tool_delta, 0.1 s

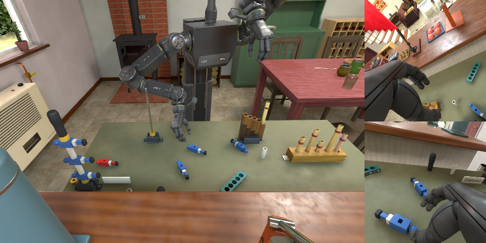R 6 568 687, 41 88 -23, -49 0 -87, 43, tips 13 12 104, 20 67 106, 5 67 105, -8 33 56, -18 33 50. L 264 214 711, 0 100 0, -32 0 95, 45, tips 13 -11 104, 20 -68 105, 5 -68 105, -8 -34 56, -18 -33 50. Base. Camera 643, -1 58 82, 100 3 0

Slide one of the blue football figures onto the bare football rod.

R501500504500500500501t500500500i500500500m500500500r500500500l500500500 L500500500500500500501t500500500i500500500m500500500r500500500l500500500
